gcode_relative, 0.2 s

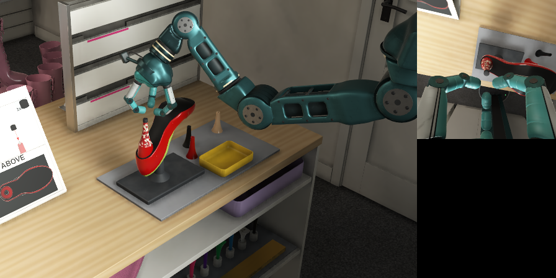R 672 54 1149, 10 1 -99, -57 -82 -7, 25, tips 0 -20 137, 18 10 137, -18 10 137. Base. Camera -67 1321 1955, 35 -78 -52, -90 -44 5

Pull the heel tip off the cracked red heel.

G91 G1 X9.4 Y-0.7 Z-2.3 A-0.4 B4.0 C0.0 S24.6
